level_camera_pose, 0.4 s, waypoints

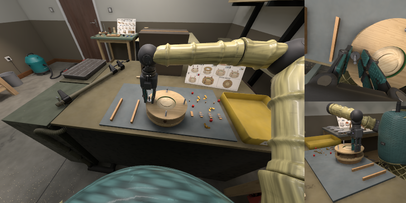R -16 382 431, -1 100 1, 99 1 -14, 28. Camera 518, 0 69 73, 100 0 0
R496595358499600501599501486028

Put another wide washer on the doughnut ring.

R496590358499600501599501486033
